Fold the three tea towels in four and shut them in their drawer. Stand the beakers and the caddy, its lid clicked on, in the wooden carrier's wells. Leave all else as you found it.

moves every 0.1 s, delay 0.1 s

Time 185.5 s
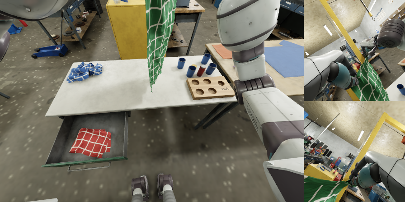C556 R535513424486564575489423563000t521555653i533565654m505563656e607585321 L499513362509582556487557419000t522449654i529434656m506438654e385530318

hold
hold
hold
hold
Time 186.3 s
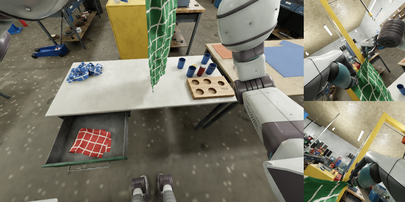C556 R535513424486564575489423563000t521555653i533565654m505563656e607585321 L499513362509582556487557419000t522449654i529434656m506438654e385530318

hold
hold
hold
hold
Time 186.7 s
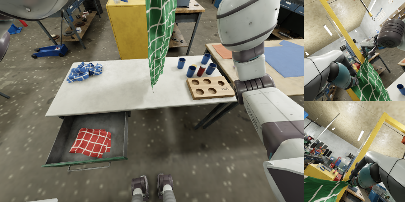C556 R535513424486564575489423563000t521555653i533565654m505563656e607585321 L499513362509582556487557419000t522449654i529434656m506438654e385530318

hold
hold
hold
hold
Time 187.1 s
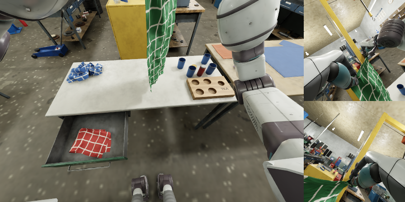C556 R535513424486564575489423563000t521555653i533565654m505563656e607585321 L499513362509582556487557419000t522449654i529434656m506438654e385530318

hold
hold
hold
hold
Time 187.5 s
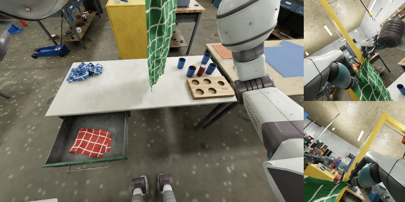C556 R535513424486564575489423563000t521555653i533565654m505563656e607585321 L499513362509582556487557419000t522449654i529434656m506438654e385530318

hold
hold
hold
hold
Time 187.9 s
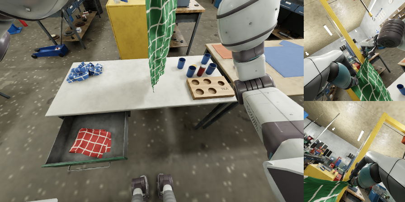C556 R535513424486564575489423563000t521555653i533565654m505563656e607585321 L499513362509582556487557419000t522449654i529434656m506438654e385530318

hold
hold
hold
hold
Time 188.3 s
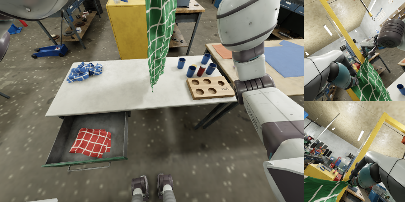C556 R535513424486564575489423563000t521555653i533565654m505563656e607585321 L499513362509582556487557419000t522449654i529434656m506438654e385530318

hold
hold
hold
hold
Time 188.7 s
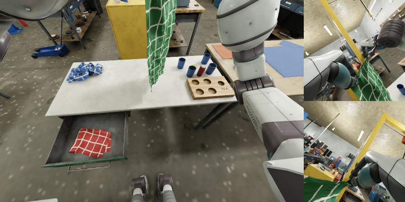C556 R535513424486564575489423563000t521555653i533565654m505563656e607585321 L499513362509582556487557419000t522449654i529434656m506438654e385530318

R503507503 L500505497
R505513503500500500500 L501511495
R508522503499500499500 L502520494499501500500
R509526503498500499500 L503525493498501500500e498513499
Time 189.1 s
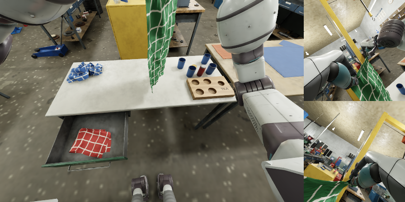C556 R535516424486565575489424564000t521555653i533565654m505563656e607586320 L500516361509582556487557419000t522449654i529433656m506438654e385532319

R507530504498500499500 L502529494497501500500e496514498
R503529505498500499500 L499528496497500500500e495514497
R495527509498500499500 L490525501496499500500
R487521513498500499500 L482519506496499500500
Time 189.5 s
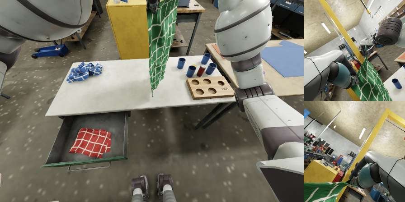C556 R537527424486567573488426566000t522555653i533565654m505563656e609592316 L500527360508584554487554417000t523448653i529431657m506438654e384537318

R480517517498500499500 L476513510497499500500
R477512518498501499500 L473511511497499500500
R477510519498501499500 L473508512497499500500
R478510518 L473509511497499500500e477505482
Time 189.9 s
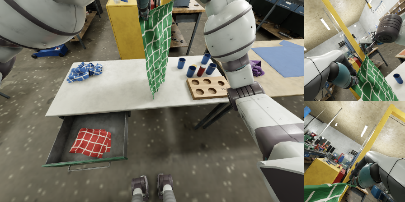C556 R528533429486570570488429569000t522555653i533565654m505563656e604593318 L492533365507586550489551415000t523447653i529431657m506438654e378542314

R479510518499500499500e483497510 L474509511497499500500
R479512518499500499500 L474510511497499500500
R479513518499500499500 L475512511497499500500
R480516517498501498500 L476515511497499500500
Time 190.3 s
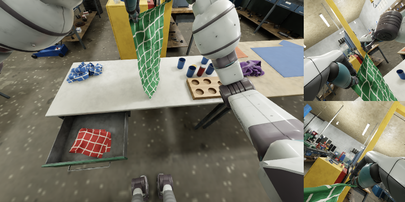C556 R518537435487572568487431571000t522555653i533565654m505563656e595593323 L482536370505588547490547412000t523447653i529431657m506438654e370544308

R480517517498501498500 L476516511497498500500
R481517517498501499500 L477516510497498500500
R481519516498501499500 L477518510497498500500
R482519515498501499500 L478518510497498500500
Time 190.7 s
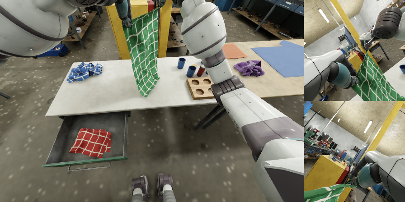C556 R509543440488575565487434574000t522555653i533565654m505563656e587593326 L473543375504590544493544410000t523447653i529431657m506438654e365548303

R483520515498501499500 L477518510497498500500e487505485
R483520515498501499500 L478519509497499500500
R483520515498501499500 L478519509497498500500
R482520515498500499500 L479520509496498500500
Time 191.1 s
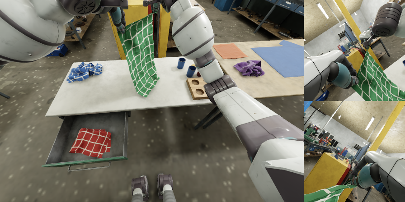C556 R501550444489578562488437577000t522555653i533565655m505563656e579594328 L465550380502591540495540409000t523447653i529431657m506438654e360551297

R483520515498500499500 L478520510496498501500
R483521515498501499500 L478520510497498501500
R483521515498501499500e485498503 L478520510497498500500
R482520515498501499500e485497504 L478520509497498500500
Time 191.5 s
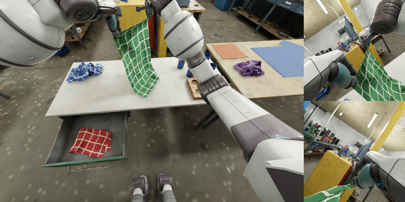C556 R493558449490580559488440579000t522555653i533565655m505563656e572594329 L457558384500593536498536407000t523447653i529431657m506438654e357554293

R483518515499501499500 L478520510497498500500
R483521515499501499500 L478520510497498500500
R483520515499501499500 L478520510497498500500e491503488
R483520515499501499500 L477519510497498500500
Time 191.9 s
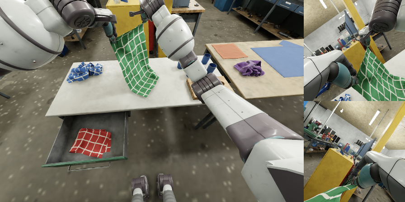C556 R485566454491582557489443581000t522555653i533565655m505563656e565594330 L449565389500595533501533405000t523447653i529431657m506438654e354557290

R482520514499501499500 L477520509497498500500
R483520514499501499500 L478520509497498500500
R483520514499501499500 L478521510497498500500
R483521515498501499500 L478521510497498500500
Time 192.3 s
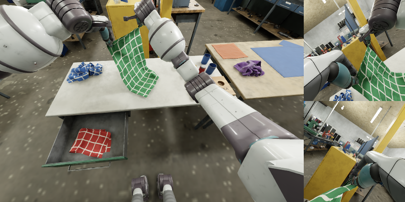C556 R477573458492584554490445583000t522555653i533565655m505563656e557593331 L441573393499596529503529404000t523447653i529431657m506438654e352558286

R483521515 L478522510497498500500
R483519514499501499500 L477521510497498500500
R484520514499502499500 L478522509497498499500
R483519514499501499500 L478521509497498500500e495501493
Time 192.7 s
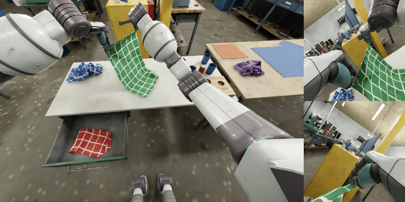C556 R469581463494585552491448585000t522555653i533565655m505563656e548592332 L433581398498597525506525403000t523447653i529431657m506438654e351560284

R485519513499501499500 L480519508497498500500
R488517511499501499500 L482516507497498500500
R492512509 L485513505
R494509507500500500500 L489510503499499500500
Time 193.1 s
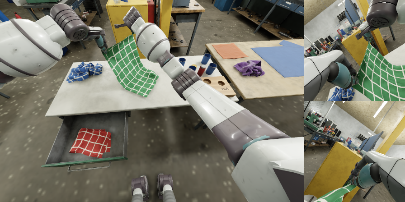C556 R463588466495587550492450586000t522555653i533565655m505563656e540589333 L427587402498598522509522403000t524446653i529431657m506438654e350561282

R499506505 L493507500
hold
R503501503
hold
hold
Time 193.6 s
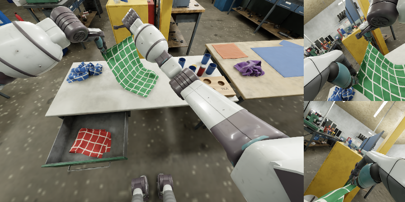C556 R461589467495587549492450586000t522555653i533565655m505563656e537589333 L425589403499598522509522403000t524446653i529431657m506438654e350562282

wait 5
R506499501500502501500e504498501 L500498497
R509495499500505503500 L503494495500499501500
R514490496500508506500 L508488492502499501500
R516489494499509507500 L511485490503499501500
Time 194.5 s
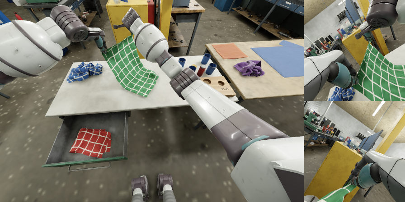C556 R462588467494587549495450587000t522555653i533565655m505563656e538589333 L426587402498598522510522403000t524446653i529431657m506438654e350561282

R518486493499510508500 L513482489503499500500
R518484493499511508500 L514480490503499500500
R519486493498511508500 L515480490503499501500
R519486493498511508500 L516480490503499501500
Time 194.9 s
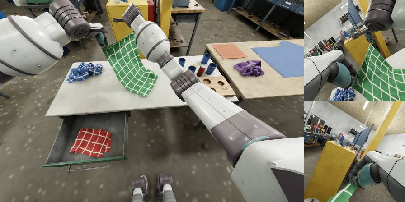C556 R468582464491587549513452587000t522555653i533565655m505562656e539591332 L432580399497596526511527404000t524447653i529431657m506438654e351561284

R519485492499511508500 L516480490503499500500e504493508
R518484491499511508500e503502500 L516480489503499500500e504492508
R518483490499511508500e509497503 L517478489503499501500
R519481491499511509500e513492505 L518478489503499501500
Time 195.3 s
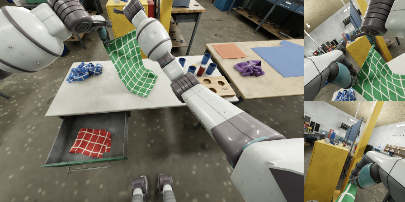C556 R475576460488587548531457585000t522555653i533566655m505562655e539593331 L438571395496595531512531406000t524447653i529431657m506438654e353558287

R520483491498511509500e511493504 L518478490503499500500
R519484490498511509500e511492505 L518478490503499500500
R519483489498511508500e514491505 L518477489503499500500
R520482489499511508500e512493504 L519477489504499501500
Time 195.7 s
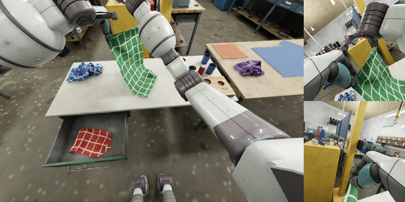C556 R482569456484586549548464580000t522555653i533566655m505562655e544591332 L446562391495593535513535407000t524447653i529431657m506438654e355555291

R521481489499510508500 L521476488504499501500
R522481488499510509500 L522476488504499500500
R523481487499510509500 L523474488504499500500
R523481487499510508500 L522474488504499501500
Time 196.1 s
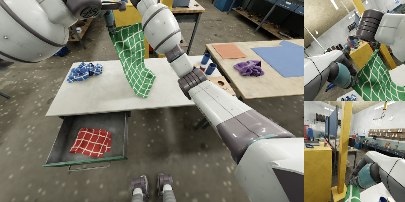C556 R490561451481584550563471572000t522555653i533566655m506561655e547589333 L454553387494591540514541410000t524447653i529432656m506438654e360552297

R522481487499510508500 L523475487504499501500
R522481487499510508500 L523475487504499501500e517485518
R522481486499509508500 L522475488503499501500e517483518
R522480487499509508500 L522474488503499501500e519483518
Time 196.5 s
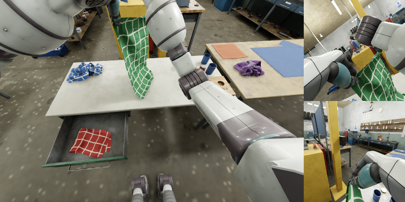C556 R499554446478582552575480563000t522555653i533566655m506561655e548589333 L463542382493589546515546412000t524447653i529432656m506438654e367548304

R521480487499510508500 L522474488503499501500e519484517
R520478488499510508500 L521473488504499501500e519483516
R519479488498509507500 L520473489504499501500e520482516
R519478488498508506500 L519473490504499500500e518481514
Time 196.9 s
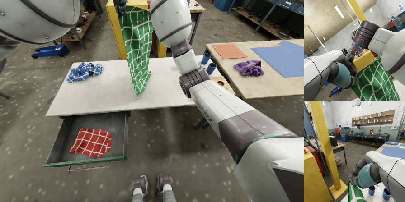C556 R507545441475580555584490553000t522555653i533566655m506561655e548588334 L472531377491586550515551415000t524447653i529432656m506438654e374541311

R518477489499507505500 L518471490504500500500e518479512
R517476490499506505500 L518470490503500501500e516477511
R516475490498505504500 L517470490503500501500e514467507
R515474491498505504500 L516469491504500501500e508453500
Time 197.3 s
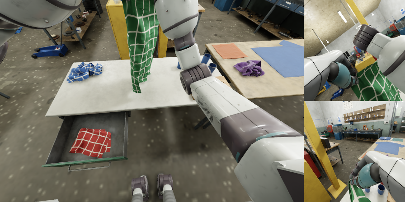C556 R515536436474579556590498544000t522555653i533566655m506561655e548583336 L479520373490583554515555418000t524447653i529432656m506438654e382533316

R513476492498504503500e488487504 L514472492504500501500e504451496
R511480492498504503500e470493500 L512475493e504457495
R507485494499503502500e465497498 L508481495502500500500e503469495
R504490497499502501500e474497498 L505487497e502478495
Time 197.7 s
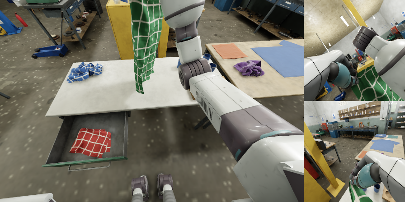C556 R520526433473579555592504539000t522555653i533566655m506561655e543578338 L485508370489581558515559421000t524447653i529432656m506438654e384515316

R502496499e487498499 L502494499e500489497
R501498500500501500500
hold
hold
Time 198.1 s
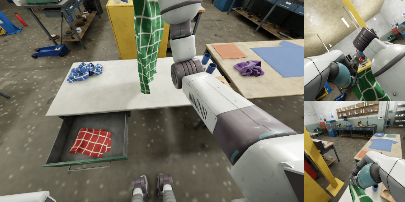C556 R522524432473579555592506538000t522555653i533566655m506561655e536577337 L486505370489580559515560421000t524447653i529432656m506438654e385508315

hold
hold
hold
hold
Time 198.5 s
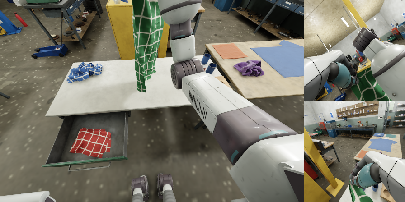C556 R522524432473579555593506537000t522555653i533566655m506561655e536577337 L486505370489580559515560421000t524447653i529432656m506438654e385509315

hold
hold
hold
hold
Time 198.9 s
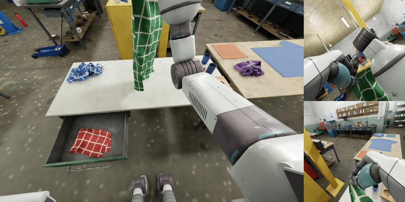C556 R522524432473579555593506537000t522555653i533566655m506561655e536577337 L486505370489580559515560421000t524447653i529432656m506438654e385509315

hold
hold
hold
hold
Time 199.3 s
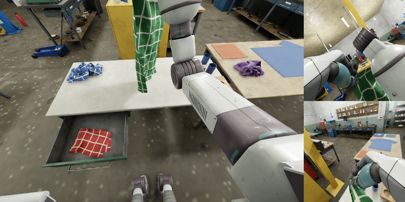C556 R522524432473579555593506537000t522555653i533566655m506561655e536577337 L486505370489580559515560421000t524447653i529432656m506438654e385509315

hold
hold
hold
hold
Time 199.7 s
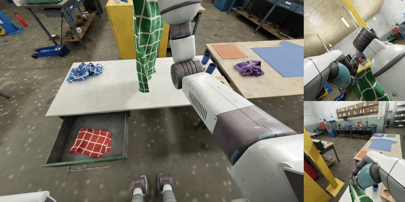C556 R522524432473579555593506537000t522555653i533566655m506561655e536577337 L486505370489580559515560421000t524447653i529432656m506438654e385509315

R500500501 L500504500e498497498
R500501501 L500509499e494496496
R501502501e504500501 L500515499e493493494
R501502501e506500501 L499518499499500500500e494498495
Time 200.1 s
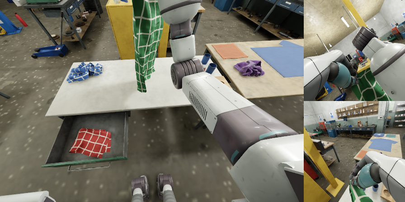C556 R522524432473579555593506537000t522555653i533566655m506561655e536577337 L486506369489580559515560421000t524447653i529432656m506438654e384507314

R501503501e505501500 L499521499e495506499
R500503502 L500521499498500499500e496510501
R500502502 L499521499
R501503501 L499521499
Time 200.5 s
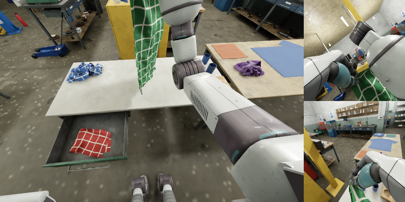C556 R522525433473579555593506537000t522555653i533566655m506561655e538578337 L486514369489581558515559421000t524447653i529432656m506438654e383509313

R501503501 L499519498499500500500
L500516499
R501501501 L500512499
L500509499
